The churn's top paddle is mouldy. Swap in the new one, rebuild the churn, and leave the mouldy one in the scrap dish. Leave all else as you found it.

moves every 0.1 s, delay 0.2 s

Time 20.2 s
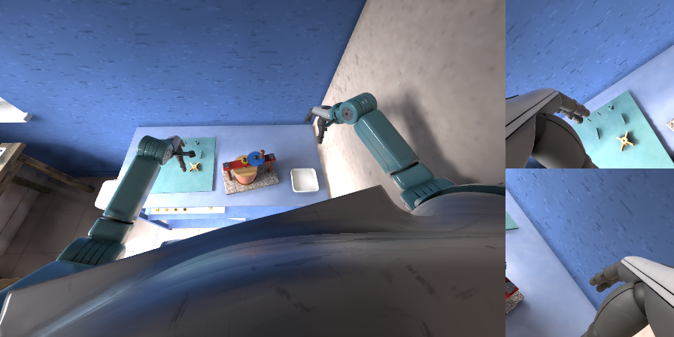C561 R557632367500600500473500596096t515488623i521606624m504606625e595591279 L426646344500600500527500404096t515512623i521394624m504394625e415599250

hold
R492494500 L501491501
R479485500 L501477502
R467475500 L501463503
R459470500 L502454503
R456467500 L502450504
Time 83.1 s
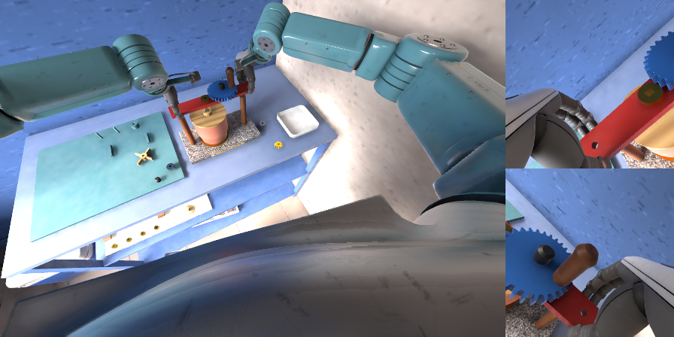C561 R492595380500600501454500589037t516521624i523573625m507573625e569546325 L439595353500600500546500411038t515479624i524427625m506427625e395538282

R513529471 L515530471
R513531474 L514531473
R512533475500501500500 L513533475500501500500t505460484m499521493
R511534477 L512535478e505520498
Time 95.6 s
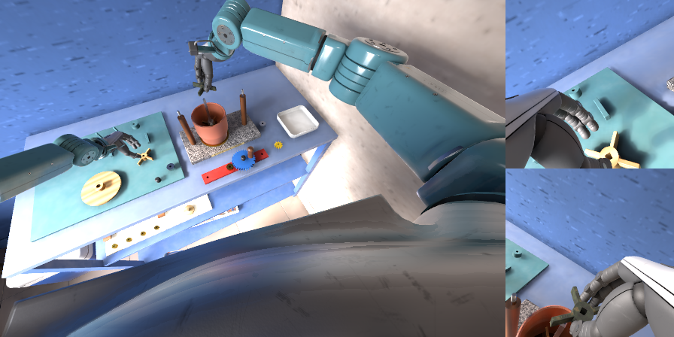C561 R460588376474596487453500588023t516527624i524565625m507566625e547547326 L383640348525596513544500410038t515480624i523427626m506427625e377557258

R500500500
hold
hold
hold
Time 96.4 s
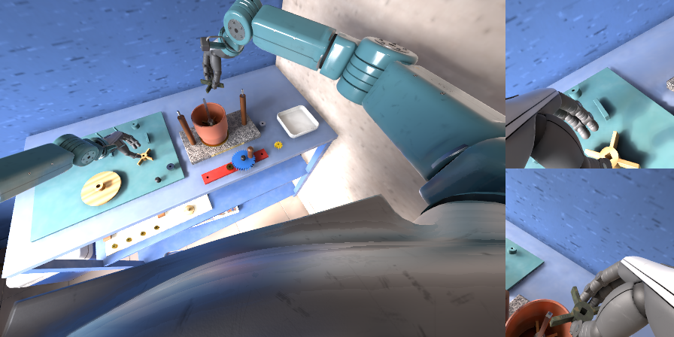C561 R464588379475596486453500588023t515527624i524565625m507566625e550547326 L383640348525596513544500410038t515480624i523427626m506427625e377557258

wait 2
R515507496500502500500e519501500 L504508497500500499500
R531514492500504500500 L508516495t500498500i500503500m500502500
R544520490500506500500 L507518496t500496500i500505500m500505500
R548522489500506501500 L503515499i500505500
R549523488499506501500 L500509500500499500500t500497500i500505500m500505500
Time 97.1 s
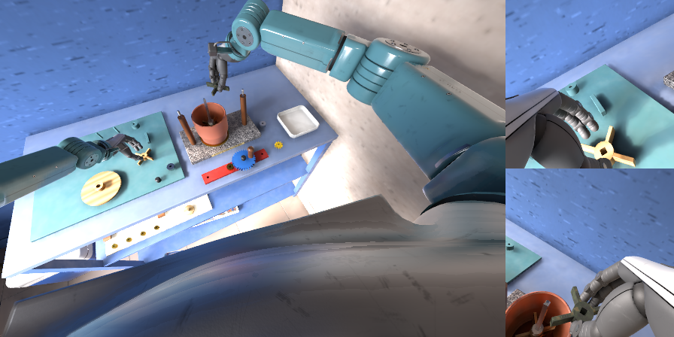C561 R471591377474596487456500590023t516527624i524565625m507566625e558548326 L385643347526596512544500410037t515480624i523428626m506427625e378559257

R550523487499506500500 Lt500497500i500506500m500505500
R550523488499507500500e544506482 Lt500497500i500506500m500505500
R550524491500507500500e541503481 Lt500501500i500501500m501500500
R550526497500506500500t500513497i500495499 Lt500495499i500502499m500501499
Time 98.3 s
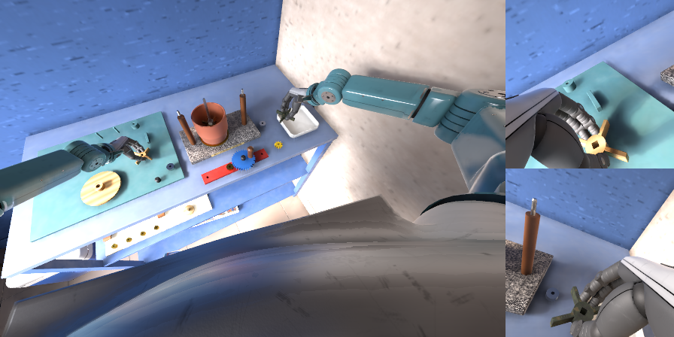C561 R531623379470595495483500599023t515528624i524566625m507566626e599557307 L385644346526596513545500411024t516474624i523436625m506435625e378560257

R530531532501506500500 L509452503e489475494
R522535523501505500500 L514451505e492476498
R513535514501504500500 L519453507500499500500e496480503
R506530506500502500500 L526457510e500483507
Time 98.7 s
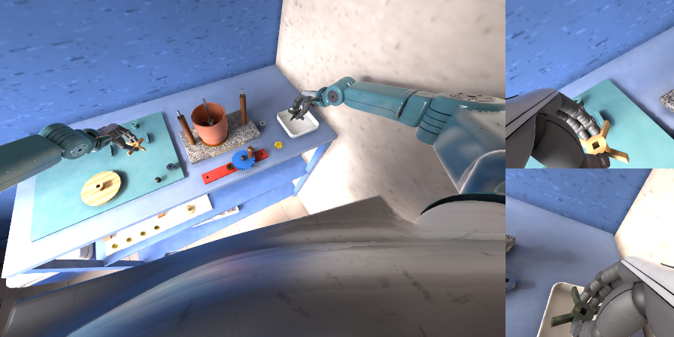C561 R545636393469595497492501600023t515528624i524566625m507566626e591562311 L387627347525596513545500411024t516474624i524436626m506435625e373551254

R502521502 L531461512
R500511500 L537467514
L542473515
L545480517
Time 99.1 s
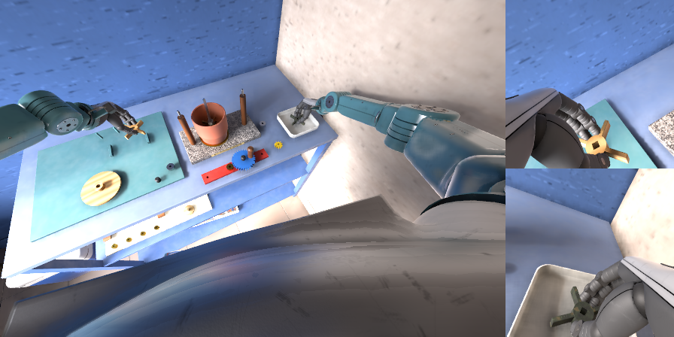C561 R549648397468595498495500600023t515528624i524566625m507566626e582569312 L398608351525596513546500411024t516474624i524436626m506435625e373544256

L547484518500499500500e521493530
L547488518
L547489518
L548489518
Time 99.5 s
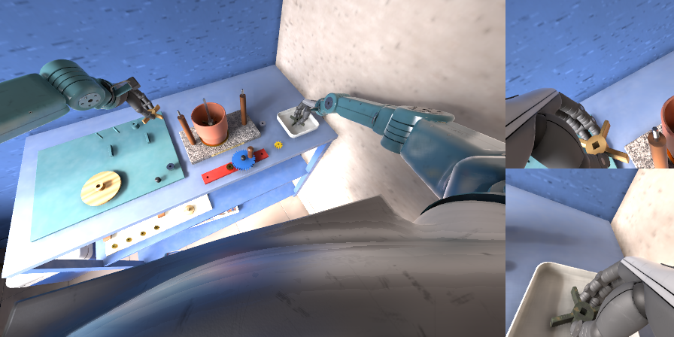C561 R549649397469595499496500600023t515527624i524566625m507566625e581570312 L417598358525596513547500412024t516474624i524436626m506435625e380541267

L546489518
L541491516500499500500e530495524
L533493512
L518496507
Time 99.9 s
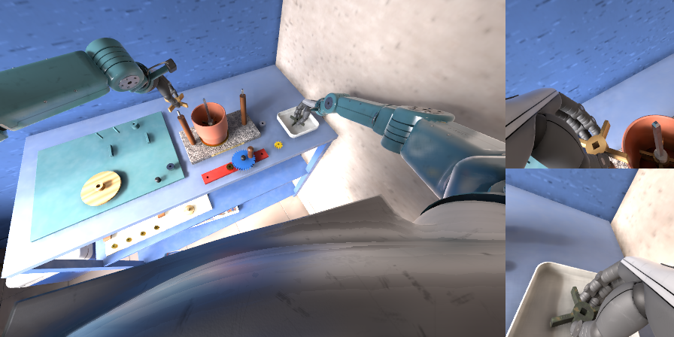C561 R549649397469595499496500600023t515527624i524566625m507566625e581570312 L437593366525596513547500412024t516474624i524436626m506435625e392540279

hold
L500500501
L500500500
Rt501510498i499496499m500495498 L502500501501500499500
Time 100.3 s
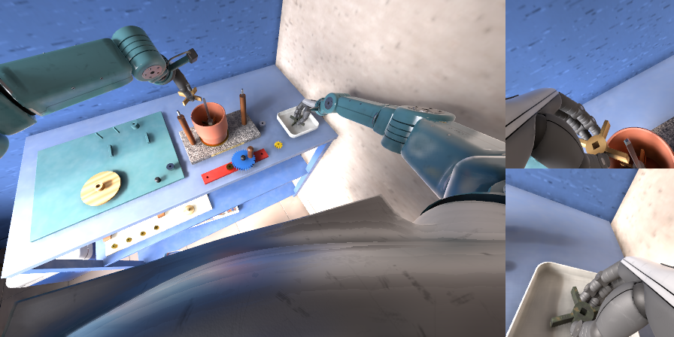C561 R549649397469595499496500600023t515527624i524566625m507566625e581570312 L446591369525596513548500412024t516474624i524436626m506435625e399539284

Rt500503499i500499499m500498499 L508501505501499499500
Rt500499500i500501500m500501500 L515502510502498498500
Rt500499500i500501500m500501500 L518504511502497498500
R499499500t500499500i500502500m500502500 L516506510502497499500
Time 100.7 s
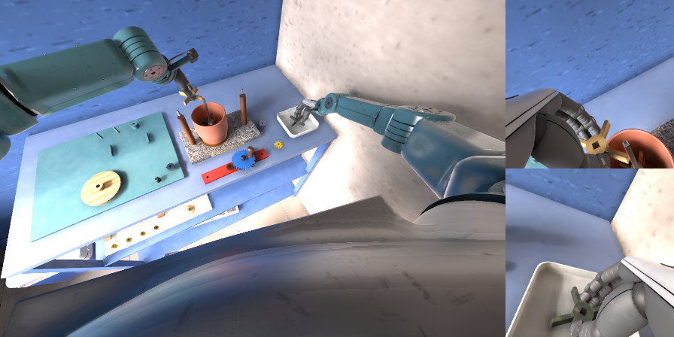C561 R549649397469595499496500600024t515527624i523566625m507566625e581570312 L447591370526596515548500412024t516474624i524436626m506435625e400539285

R500494500t500498499i500503500m500503500 L511507506502498499500
R499486500m500503500 L505509503
R495477501500499499500t500493500i500508500m499508500 L501511501
R490470502501498497500t500488500i500512500m499512500 L500512500
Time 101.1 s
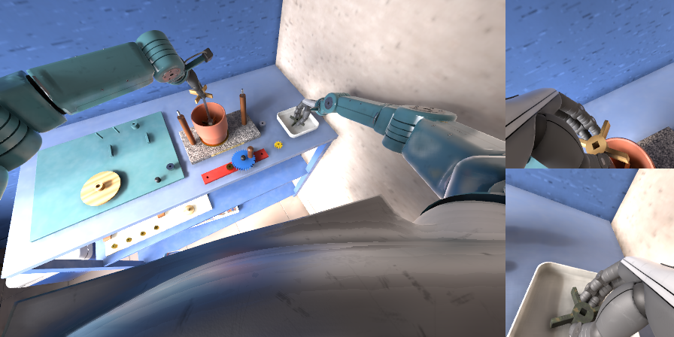C561 R549648397469595498496500600029t515524624i523568625m507568625e582569312 L454594374527594518551502414024t516474624i524436626m506435625e406542287

R480465504501497496500i500511500m500511500 L500512500
R471461505501495494500 L500514500e502504500
R465459506501494493500 L500520500e504507500
R463460506501495493500 L500527500e505513499
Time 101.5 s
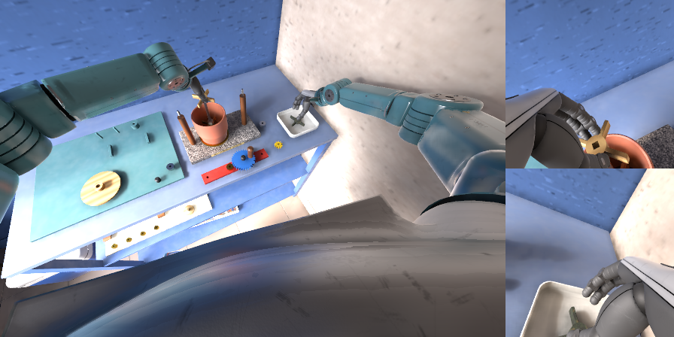C561 R545636398472596499493499600050t515514624i523579625m506579625e587562313 L454599374527594519552502414024t516474624i524436626m506435625e407545287

R462460507501495494500 L500531500e506516499
R462461507501494494500 L500531500
R462461507501494493500e475479515 L500531500
R462461507501495493500 L500530500
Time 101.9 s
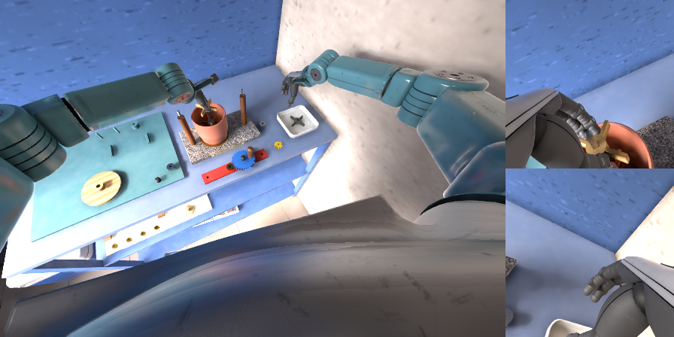C561 R530619400482598499485499599055t515512624i523582625m507582625e582554319 L454609374527594519552502414024t516474624i524436626m506435625e409550287

R462461507501495493500 L500523500
R462462507501495494500 L500514500
R465464506501495494500 L500506500
R469469505501496495500
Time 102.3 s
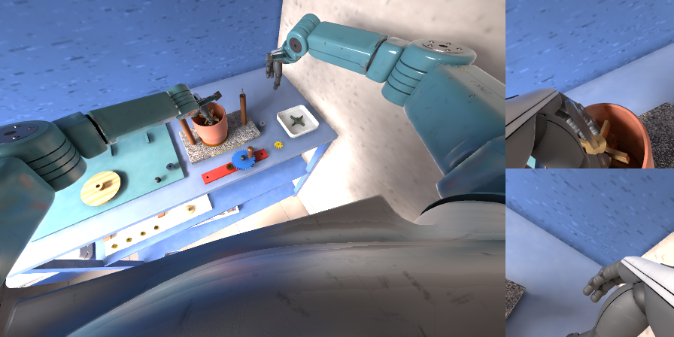C561 R514602403492600499477499597055t515512624i523582625m507582625e570546324 L454621374527594518551502414024t516474624i524437626m506435625e412556287

R481481503501497497500
hold
L500501500
hold
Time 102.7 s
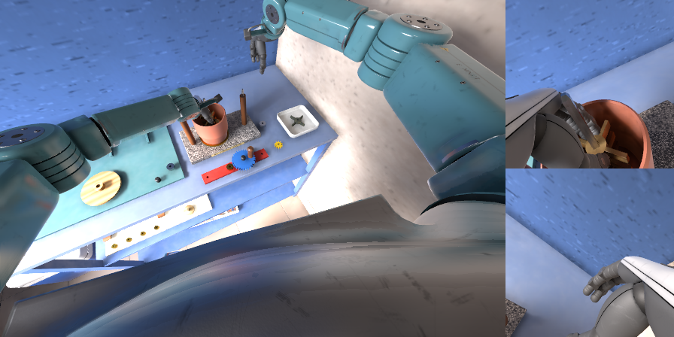C561 R502590406500600500471500596055t515512624i523582625m507582625e557539327 L454623374528594519552502414024t516474624i524436626m506435625e413557287

hold
Lt501491498i500504498m500504498
Lt500497500i500501500m500502500
Lt500501500i500499500m500499500
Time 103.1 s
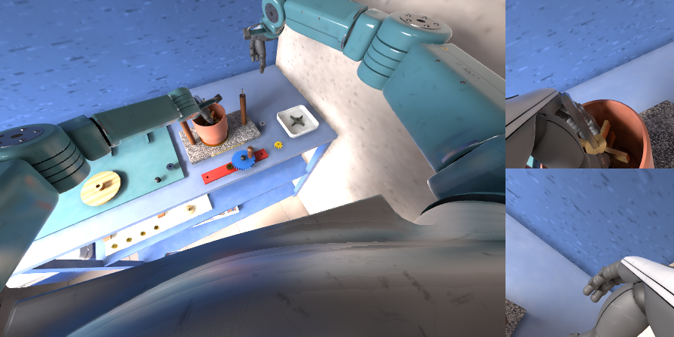C561 R502590406500600500471500596055t515512624i523582625m507582625e557539327 L454623374527594519552502414024t516474624i524436626m506435625e413557287

L500500500t500501500i500499500m500499500
L500494500t500502500i500498500m500498500
L500485500t500499500i500500501m499500500
L500474501t500502500i500497500m500497500e493484502
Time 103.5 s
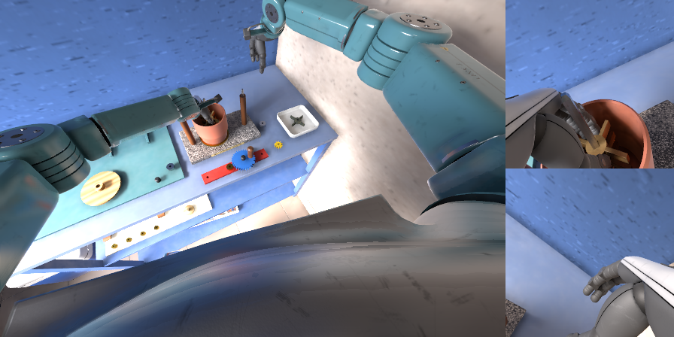C561 R502590406499600500471500596055t515512624i523582625m507582625e557539327 L454623374527594519552502414027t516476624i524435625m507434625e413557287

L500467500t500507500i500490500m500492500e491479502
L496458498499501502500i500490499
L490453494498501503500t500504500i500494500
L479457487498501503500t499500500
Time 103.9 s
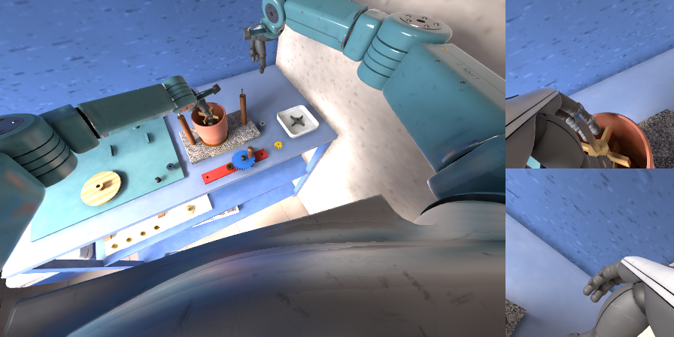C561 R502590406499600500471500596055t515512624i523582625m507582625e557539327 L454613374527594519552502414033t516479624i524431626m507430625e410552287

L467469480497501503500e466478485
L459487475497501503500e462487478
L455503472498501503500e463494475
L455514472498501503500
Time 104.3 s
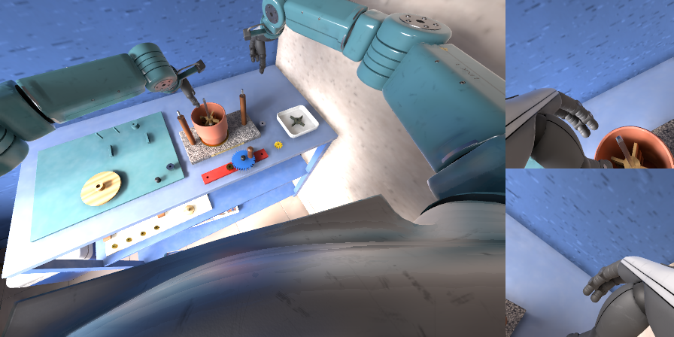C561 R502590406499600500471500596055t515512624i523582625m507582625e557540327 L445596369523596516550502414042t515482624i524425626m507425625e399541284

L456518473497501503500
L457522474497501503500
L457523474498501504500
L457523474498501504500e478503471
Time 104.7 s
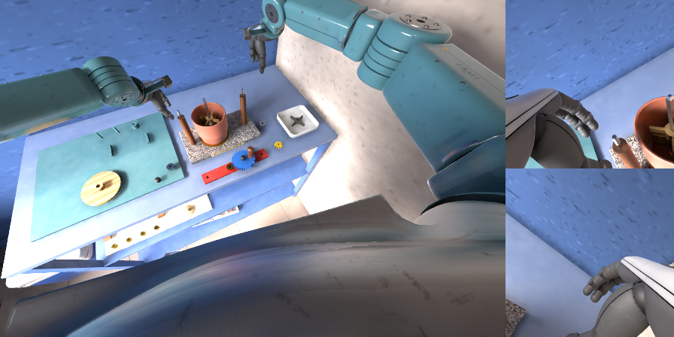C561 R502590406499600500471500596055t515512624i523582625m507582625e557539327 L426600357519597513549502413042t515482624i524425626m507425625e384541272

L457522474497501503500e480502470
L457522474497500503500e483501472
L457523474498500503500
L458522474498501503500
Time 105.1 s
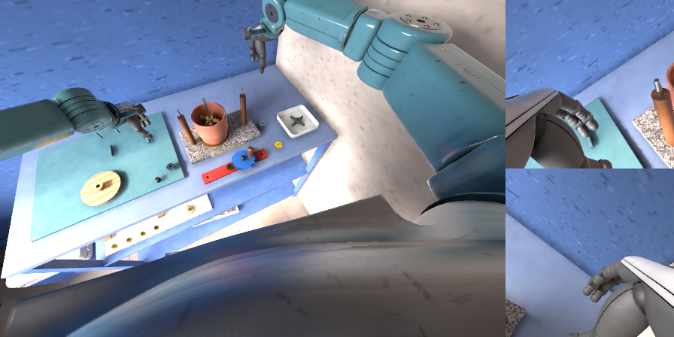C561 R502590406499600500471500596055t515512624i523582625m507582625e557539327 L407609346514599509548501412042t515482624i524425626m507425625e374543259

L458522473498501503500
L457522474498501504500
L457523474498501504500
L457523474498501503500e493498478
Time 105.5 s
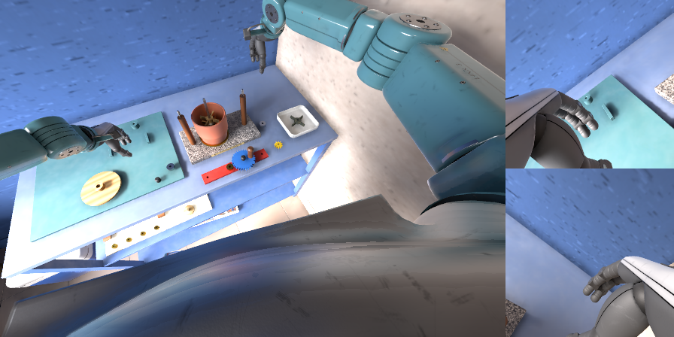C561 R502590406499600500471500596055t515512624i523582625m507582625e557540327 L389619334510599506547501412042t515482624i524425626m507425625e368544247

L457522474498500503500
L458521474498500503500
L460521475498501503500
L465518479498501503500
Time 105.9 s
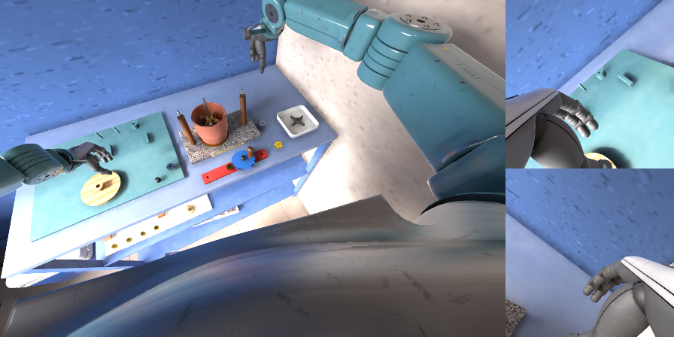C561 R502590406499600500471500596055t515512624i523582625m507582625e557539327 L370629323505600503546501411042t515482624i524425626m507425625e365545237

L473514484
L485507491499500501500
L495502497
L500500500500500501500
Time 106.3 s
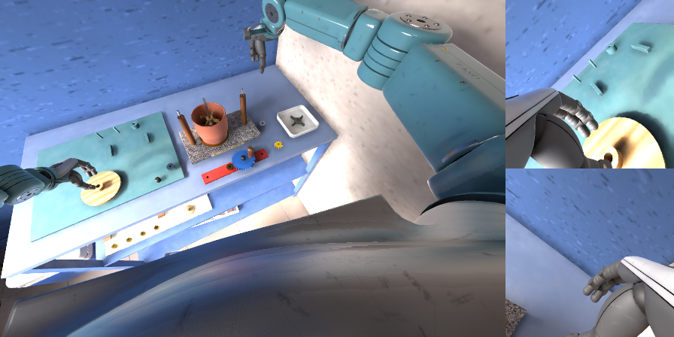C561 R502590406499600500471500596055t515512624i523582625m507582625e557539327 L355636314501600501544500410042t515482624i524425626m507425625e365546233

hold
hold
L505508499
L509516498t500497500i500504500m500503500
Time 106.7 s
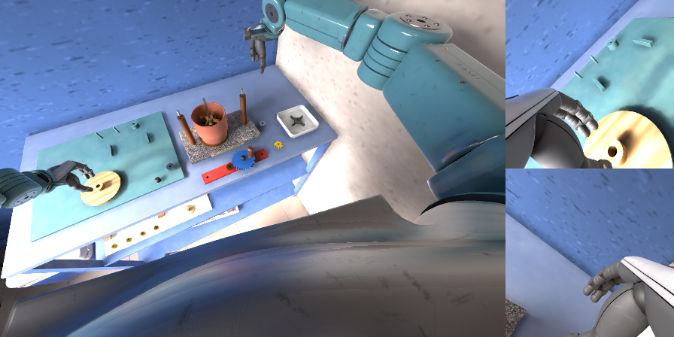C561 R502590406499600500471500596055t515512624i523582625m507582625e557539327 L354637313500600500544500410042t515482624i524425626m507425625e364546232

L507518498t500495500i500506500m500505500
L503515499t500495500i500506500m500505500
L500509500t500496500i500507500m500505500
L499503500500499500500t500496500i500506500m500505500
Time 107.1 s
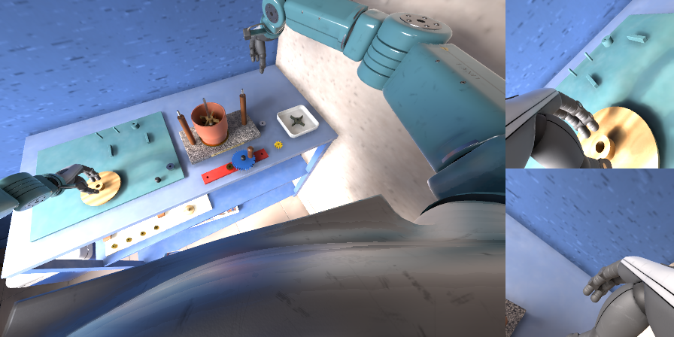C561 R502590406499600500471500596055t515512624i523582625m507582625e557539327 L356642312500600500545500410037t515479624i524428626m507428625e365549233

Lt500496500i500507500m500505500
L500500500500500500500t500499500i500502499m500505500
Lt500497499i500504499m500502499
L500500500t501489498i499506498m500504498
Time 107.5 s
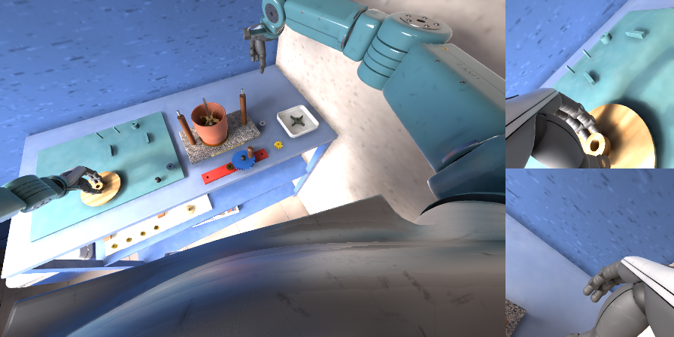C561 R502590406499600500471500596055t515512624i523582625m507582625e557539327 L356644312500600500545500411027t515476624i524435626m507433626e366550234

Lt502481495i498510497m499506497
Lt502479494i498510497m499508497
Li498512497m499509497
L500498500
L501492501m500508497
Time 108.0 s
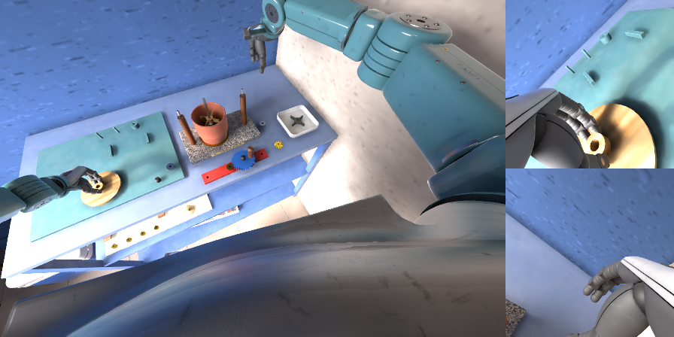C561 R502590406499600500471500596055t515512624i523582625m507582625e557539327 L356644312500600500545500411023t515474624i524436626m506435625e366550234

L502484502i498512496
L508474507500501500500e497486498
L516468513500503500500e497484501
L525466520500503500500e499486507
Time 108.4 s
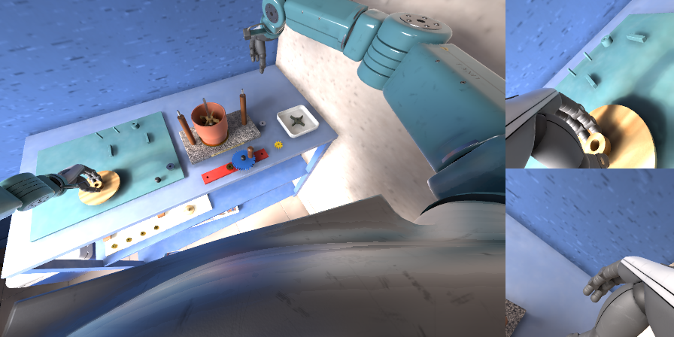C561 R502590406499600500471500596055t515512624i523582625m507582625e557539327 L357641313500600500545500411023t515474624i524436626m506436625e365549233

L531467525499503500500
L535467530500503500500
L537471530500503500500
L538473531500504500500
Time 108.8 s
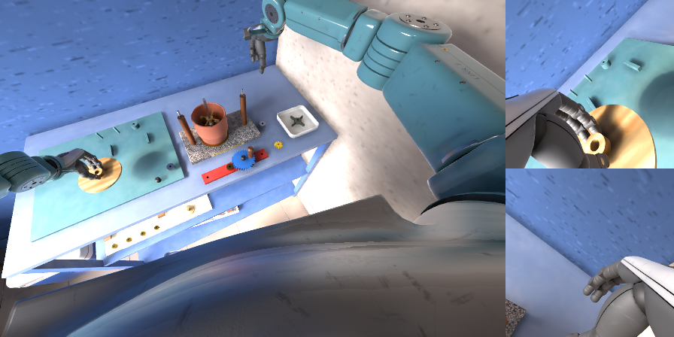C561 R502590406499600500471500596055t515512624i523582625m507582625e557540327 L366627321500600500541500409023t515474624i524436626m506436625e365543236

L538474531500504500500
L538474531500503499500e511492531
L538475531500503500500e514491534
L538475532500503500500e516492533
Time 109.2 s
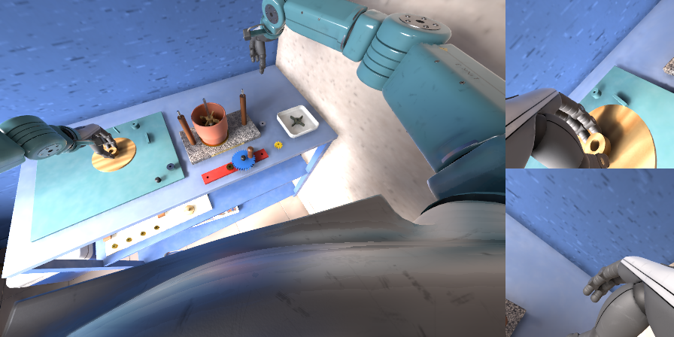C561 R502590406500600500471500596055t515512624i523582625m507582625e557540327 L382616334500600500537500407023t515474624i524436626m506436625e368541246

L539474532500503500500e518491532
L538474531500503500500e521490533
L538474531500504500500e523490532
L538475531501504500500e525490531
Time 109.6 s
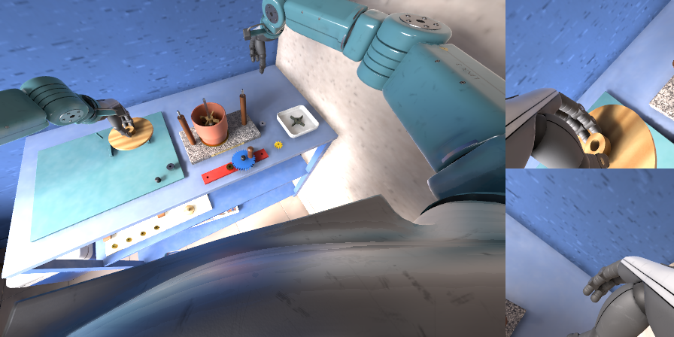C561 R502590406500600500471500596055t515512624i523582625m507582625e557539327 L399605347500600500533500405023t515474624i524436626m506436625e374537260

L538475531501503500500
L538475532500503500500
L539477532500503500500
L540480533501503500500
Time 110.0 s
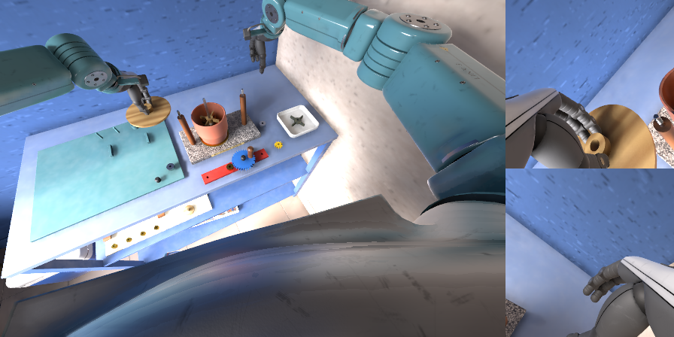C561 R502590406500600500471500596055t515512624i523582625m507582625e557539327 L415593360500600500528500404023t515474624i524436626m506436625e385533274

L539486532501503500500
L532499526500503500500e538501520
L523510518500503500500e530506515
L511510509e516505508
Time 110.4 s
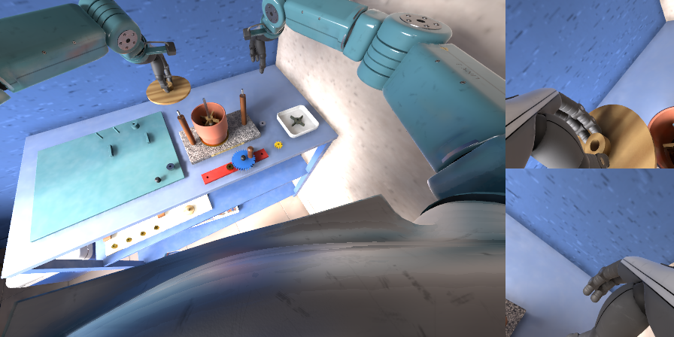C561 R502590406500600500471500596055t515512624i523582625m507582625e557539327 L432585374500600500523500403023t515474624i524436626m506436625e402531286

L503504503
hold
L500500500501500500500
L500500500
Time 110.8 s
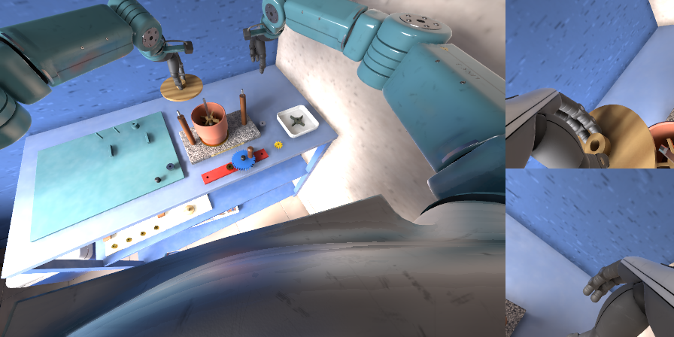C561 R502590406500600500471500596055t515512624i523582625m507582625e557539327 L438588379500600500521500402023t515474624i524436626m506436625e410533290

hold
L502500499
L513500496
L525501493
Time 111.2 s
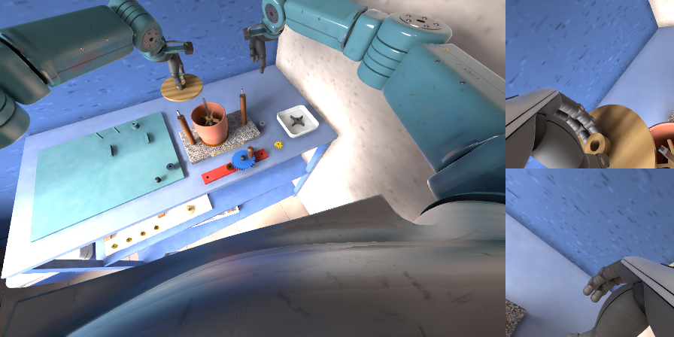C561 R502590406499600500471500596055t515512624i523582625m507582625e557539327 L438588379500600500521500402023t515474624i524436626m506436625e410533290

L532502490501500499500
L533503490
L525507492
L516512495
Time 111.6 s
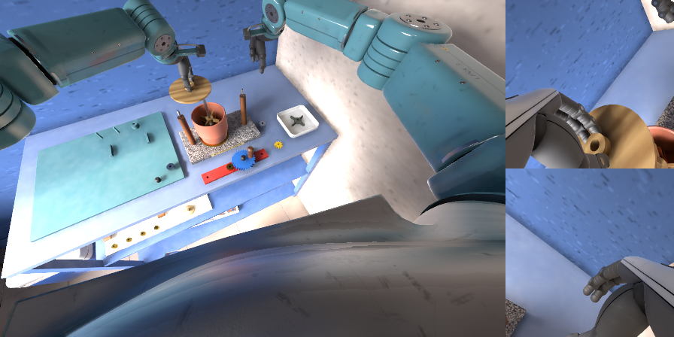C561 R502590406499600500471500596055t515512624i523582625m507582625e557539327 L447589377501600501521501402023t515474624i524436626m506436625e412533291

L507517497
L502520499
L500525500e503511500
L500530500e504513500
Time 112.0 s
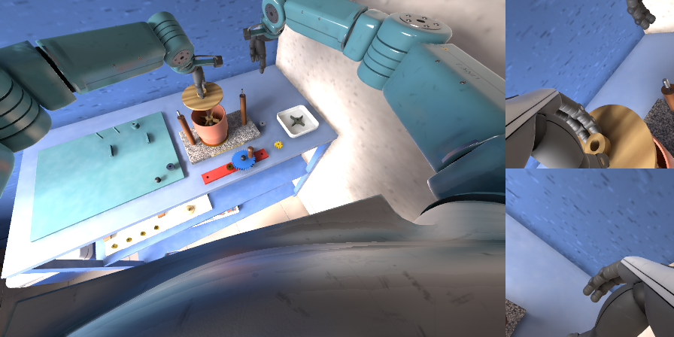C561 R502590406499600500471500596055t515512624i523582625m507582625e557539327 L455594374501600501521501402023t515474624i524436626m506436625e415535291

L500531500e505516500
L500530500e505517499
L500523500e504513498
L500516500501500500500e503509499
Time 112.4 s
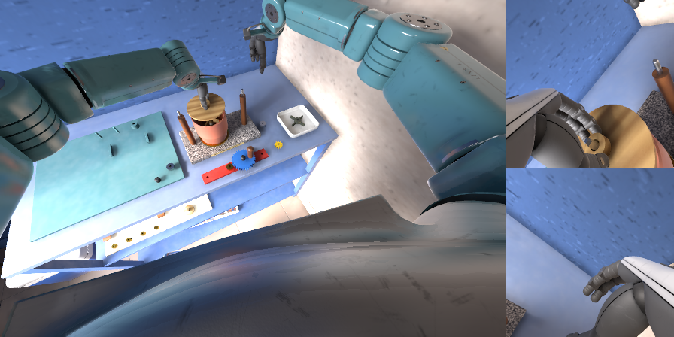C561 R502590406499600500471500596055t515512624i523582625m507582625e557539327 L455606374501600501521501402023t515474624i524436626m506436625e417541292

L500508500
hold
hold
R501512489500499500500 Lt501485496i499509497m500505498
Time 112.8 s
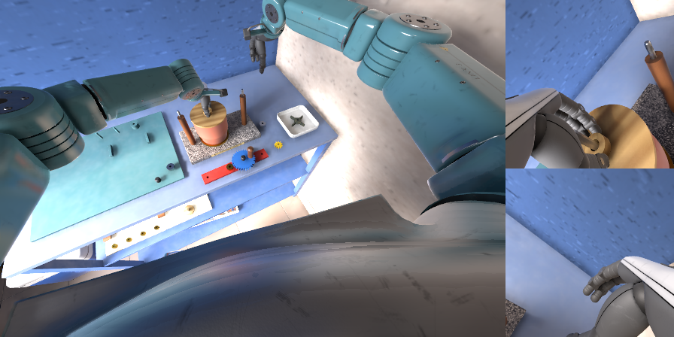C561 R502590406499600500471500596055t515512624i523582625m507582625e557539327 L455613374501600502521502402023t515474624i524436626m506436625e418545291

R502524477500498500500 Lt500495499i500503499m500502499
R504533468499497500500e530513495 Lt500501500i500499500m500499500
R504537463499497500500e529513494 L500499500
R504540461500496500500 L500493500t500501500i499499500m500499500
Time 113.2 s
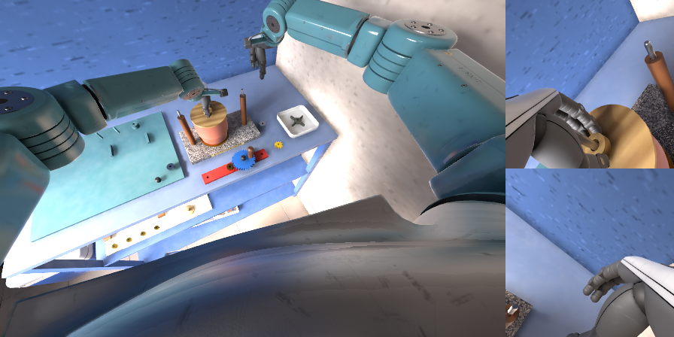C561 R502595401500600500470499595055t515512624i523582625m507582625e562542326 L455613374501600502521502402024t515474624i524436626m506435625e418545291

R504539461500496500500 L500485500t500501500i500499500m500499500
R504539461499496500500 L500475499500499500500t500504500i500495500m500495500
R504539461499497500500 L499467496500498500500t500510500i500487499m500489500
R504539461500497500500 L498460488499497500500t501513500i500485499m500486500e485474497
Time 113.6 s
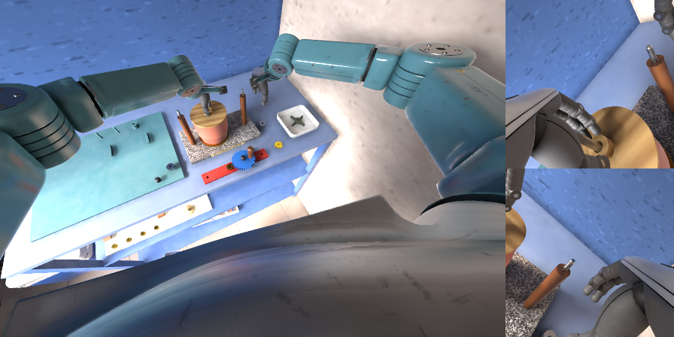C561 R504611385500600501465499594055t515512624i523582625m507582625e573549323 L455610374501600502521502402027t514476624i524434626m506434625e417544291

R504539461500496500500 L498458478499496500500t501508500e480470494
R504539461500496500500 L497469464499495500500i500495500e474475490
R504537463500497500500 L496486452499496500500
R504532469499497500500 L495504447499496500500
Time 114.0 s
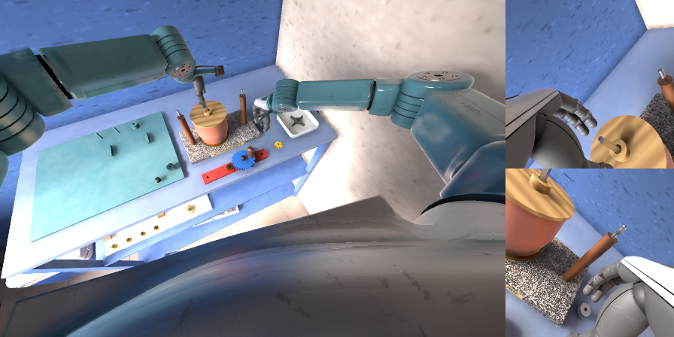C561 R505628368500600500460500592055t515512624i523582625m507582625e580557318 L455594369501600502525501403053t515487624i524419625m506420625e411534290

R502524476 L496516448499496501500
R501514487500499500500 L497527452499496501500
L497535456499496500500e488515492
R500500500 L497542462498495500500e492520494
